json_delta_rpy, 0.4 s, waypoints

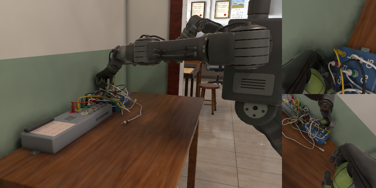R 372 -251 206, 1 0 -100, 97 25 1, 13, tips 17 27 106, 17 67 108, 6 43 74, -10 40 66, -21 39 60. L 662 -94 65, 8 17 -98, -89 45 0, 2, tips 18 -33 107, 18 -55 110, 7 -45 63, -10 -43 55, -22 -42 51. Base. Camera 33 881 333, 40 -89 -23, -91 -41 1

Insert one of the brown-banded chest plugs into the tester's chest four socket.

{"right": {"position": {"x": -0.2, "y": 0.0, "z": 0.0}, "rotation": {"roll": 0.0, "pitch": 0.1, "yaw": 0.0}, "thumb": {"thumb_x": 0.0, "thumb_y": 0.1, "thumb_z": -0.1}, "index": {"index_x": 0.3, "index_y": 0.1, "index_z": 0.0}, "middle": {"middle_x": -0.8, "middle_y": 0.5, "middle_z": -0.1}, "ring": {"ring_x": -0.1, "ring_y": 0.1, "ring_z": -0.6}, "little": {"little_x": 0.2, "little_y": 0.0, "little_z": 0.1}}, "left": {"position": {"x": -2.4, "y": 0.8, "z": -20.3}, "rotation": {"roll": 0.1, "pitch": 0.4, "yaw": 0.1}, "grip": 0.00, "thumb": {"thumb_x": 2.2, "thumb_y": -21.9, "thumb_z": -13.8}, "index": {"index_x": 6.1, "index_y": 23.2, "index_z": -18.8}, "middle": {"middle_x": 0.0, "middle_y": -0.3, "middle_z": -1.2}, "ring": {"ring_x": -0.3, "ring_y": 0.7, "ring_z": 0.5}, "little": {"little_x": 0.4, "little_y": 0.0, "little_z": 0.3}}, "base": {"forward": 0.0, "left": -0.1, "turn_left": 0.0}}
